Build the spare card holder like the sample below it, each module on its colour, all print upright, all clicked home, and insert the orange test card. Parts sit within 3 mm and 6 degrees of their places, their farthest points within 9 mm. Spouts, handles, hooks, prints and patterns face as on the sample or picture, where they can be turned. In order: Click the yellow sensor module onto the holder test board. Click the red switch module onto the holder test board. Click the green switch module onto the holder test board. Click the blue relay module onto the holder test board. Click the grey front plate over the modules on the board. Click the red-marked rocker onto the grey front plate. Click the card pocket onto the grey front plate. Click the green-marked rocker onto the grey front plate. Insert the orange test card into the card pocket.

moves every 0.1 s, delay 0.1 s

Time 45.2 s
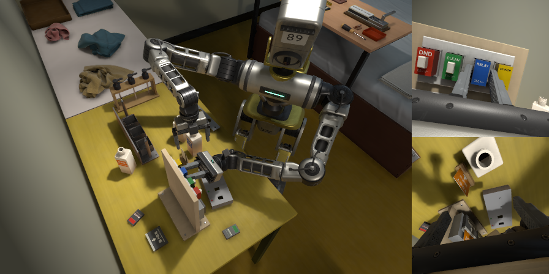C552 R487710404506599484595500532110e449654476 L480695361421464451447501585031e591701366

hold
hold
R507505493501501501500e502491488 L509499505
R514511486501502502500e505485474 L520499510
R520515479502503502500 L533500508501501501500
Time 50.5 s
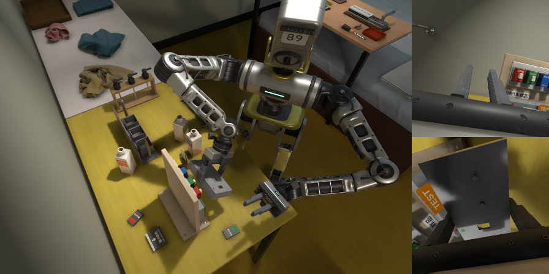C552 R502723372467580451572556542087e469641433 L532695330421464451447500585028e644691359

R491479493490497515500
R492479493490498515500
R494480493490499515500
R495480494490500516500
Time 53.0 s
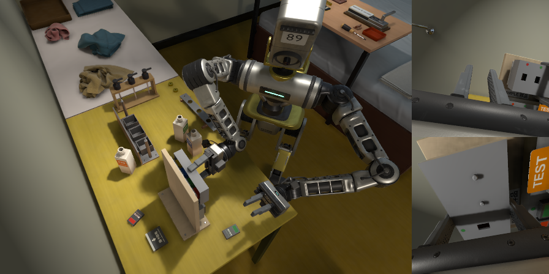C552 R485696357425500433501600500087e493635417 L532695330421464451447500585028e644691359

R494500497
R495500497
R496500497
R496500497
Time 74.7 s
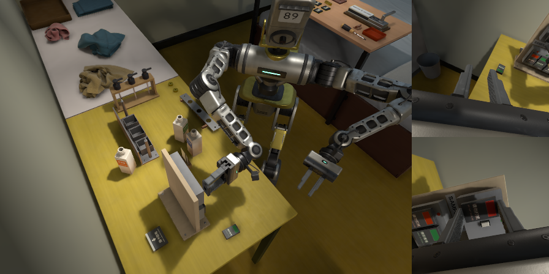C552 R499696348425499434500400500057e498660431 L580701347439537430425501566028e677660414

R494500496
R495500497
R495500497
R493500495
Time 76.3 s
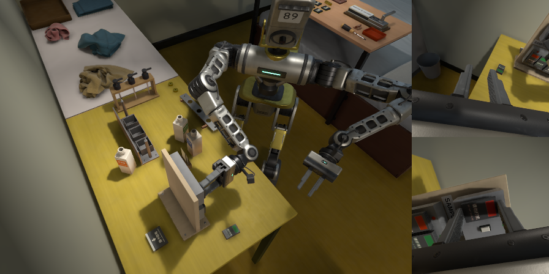C552 R495696346425499433501400500057e497660431 L580701347439537430425501566028e677660414

hold
R499500499
R498500498500500500510
hold
hold
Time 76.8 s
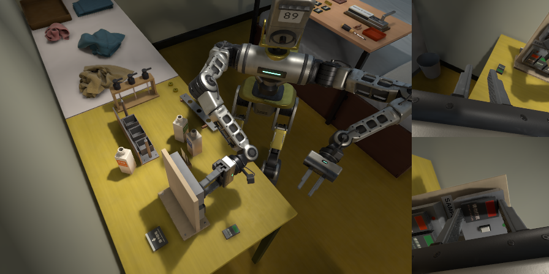C552 R495696345425499434501400500067e497660431 L580701347439537430425501566028e677660414

R498500499
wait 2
R508500505
R516498512500500499500
R513488517502499494500
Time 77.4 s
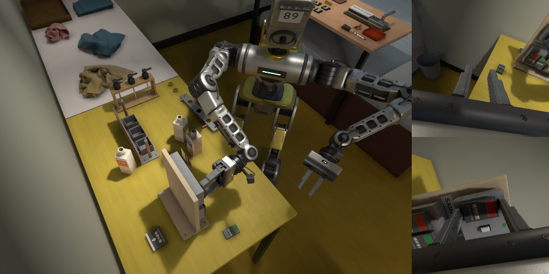C552 R498696347425500433500400500067e497660431 L580701347439537430425501566028e677660414

R502478519504498489519
R491473518505497486500
R485473516505497484500
R480473516505498483500
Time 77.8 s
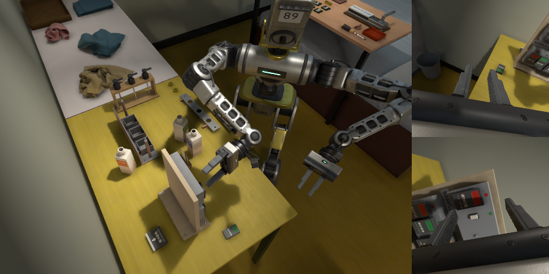C552 R497686355429516431484402494086e486648439 L580701347439537431425501566028e677660414

R477474517505499484500
R473475518505499484500
R470475519505499484500
R467477520505500485500
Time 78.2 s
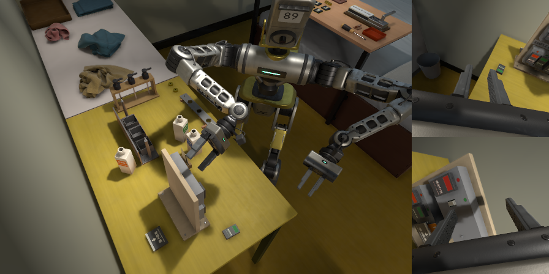C552 R487675362437538432460409486086e471643454 L580701347439537431425501566028e677660414

R465479521504500486500
R463481522504501486500
R461484523504501486500e478501535
R460488523504502486500
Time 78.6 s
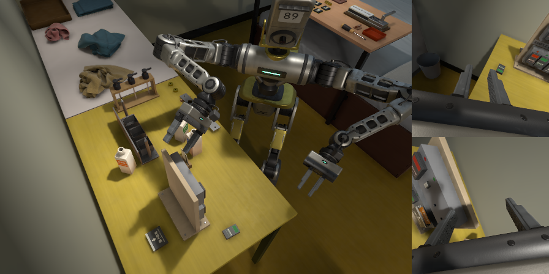C552 R471666372447555435441421481086e459643469 L580701347439537431425501566028e677660414

R460491523504502487500
R460494523503502488500
R462497523503502489500
R467501520503502490500
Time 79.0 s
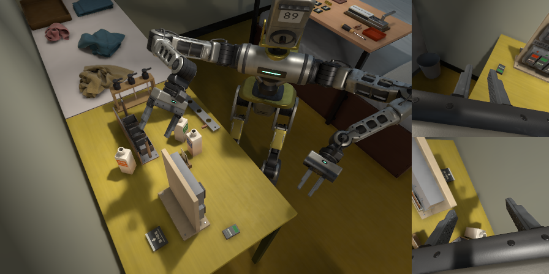C552 R454662382458567439427435479086e452647481 L580701347439537431425501566028e677660414

R473502517502502492500
R479503513501501494500
R484503510501501496500
R491502505501501498500
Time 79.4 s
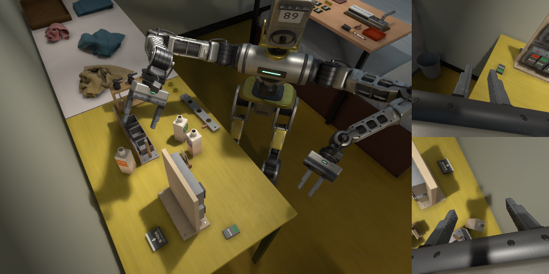C552 R443663389465573442419445479086e450650487 L580701347439537430425501566028e677660414

hold
hold
hold
hold
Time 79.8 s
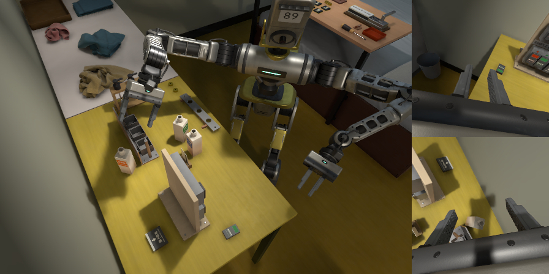C552 R442664390465574443419446479086e450650487 L580701347439537430425501566028e677660414

B504500500
R500500500 B517500500
B533500500
B544500500
B545500500
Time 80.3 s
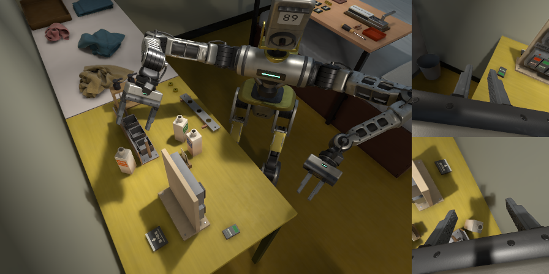C552 R439663381465574442419445479086e446651476 L577700338439537430425501566028e673660403

B537500500
B521500500
B506500504
B498500514
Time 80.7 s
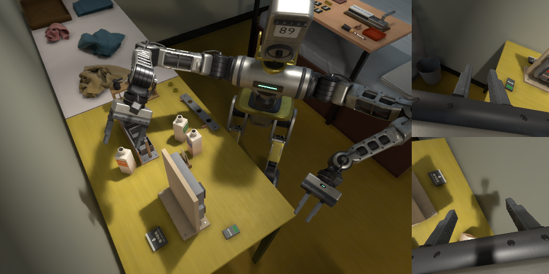C552 R435664367465574443419446479086e443650465 L573701324439538431425500566028e670660393

B498500528
R501500498 B499500541
L501501499 B500500553
R501500499 L502500500 B500500563
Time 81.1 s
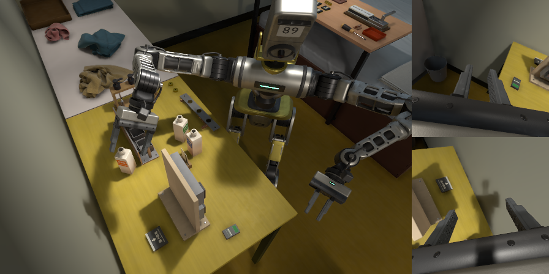C552 R446664356471574439421446471086e445650451 L587701327446537425419501559028e679660406

B501500569
R501500499500499500500 L501500500 B501500572
B500500572
B500500569
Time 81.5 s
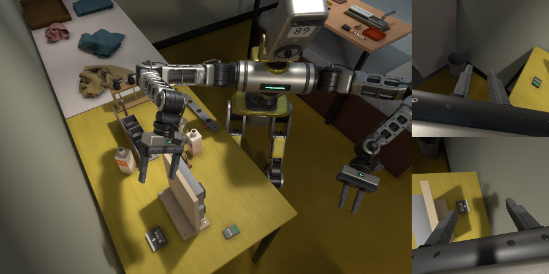C552 R470664335483574435428446457086e450650431 L615701332460537416410501543028e688660425

B500500563
L499500500 B500500553
R499500501 B500500542
B500500528
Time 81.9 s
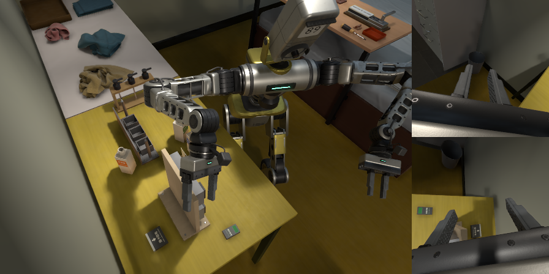C552 R501664318497574433439446443086e462650406 L643701345478537410403501524028e696660452

R498500500 L499500499 B500500514
R498500500500501500500 L498500498
hold
L500500500
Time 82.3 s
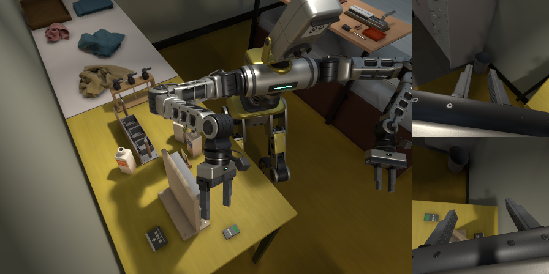C552 R506664315499574433440446441086e464650404 L647701348482537409402501520028e697660455

hold
hold
hold
R490503498501499497500
R478507497502499495500
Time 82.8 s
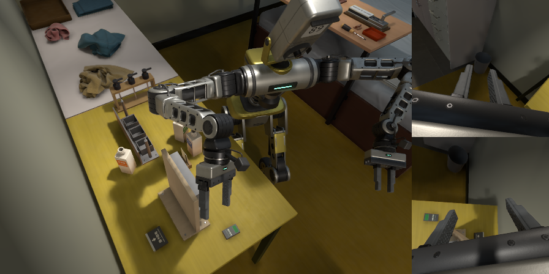C552 R505664315500574433440447440086e463651404 L647701348482537409402501520028e697660455

R467512496503499493500
R463515497504499492500
R460519499504500491500
R459523501505501492500
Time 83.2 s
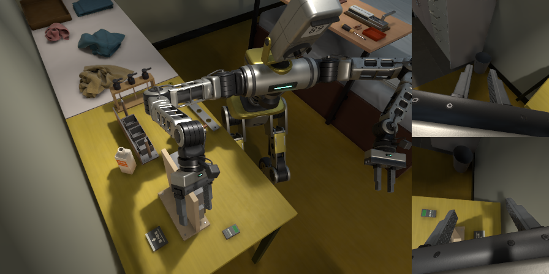C552 R489670314510577437435457437086e457658409 L647701348482537409402501520028e697660455

R459528504505501493500
R461531506505502493500
R464534509506503493500
R467536510506503494500
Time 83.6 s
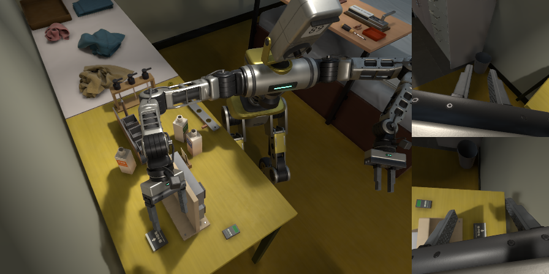C552 R472684317517581444429470436086e452664415 L647701348482537409402501520028e697660455

R470539512506503495500
R473541513506503495500
R476542514506504495500
R478543515506504495500
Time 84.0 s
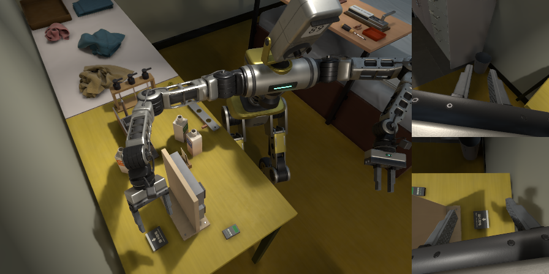C552 R460701322521584450424482438086e449670420 L647701348482537409402501520028e697660455

R480544515506504495500
R483545514507505495500
R486545512507506495500
R490543510506505495500
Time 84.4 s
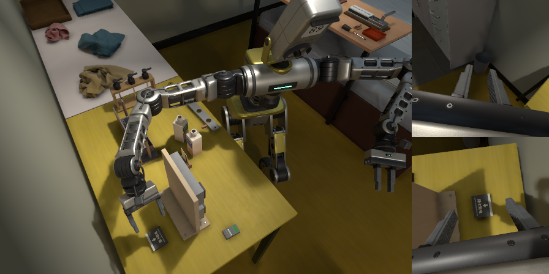C552 R453721328524587457418494442086e447673424 L647701348482537409402501520028e697660455

R494538506505504497500
R498533501504503498500
R502525497
R503517495e503499492
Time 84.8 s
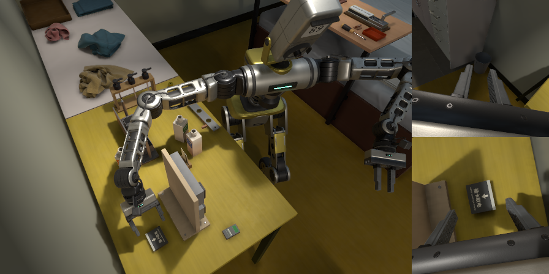C552 R451735329526588461416500446086e448675421 L647701348482537409402501520028e697660455

R502508496e502498495
R501503498e500499498
Re499500500
hold
